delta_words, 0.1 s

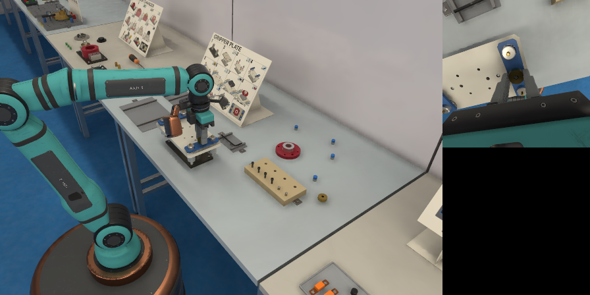R -74 729 1041, 0 100 0, 50 0 -87, 27. Base. Camera 1700, 0 59 80, 100 1 0

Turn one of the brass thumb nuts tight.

R right 0 ccw 1 open 15 B500500500
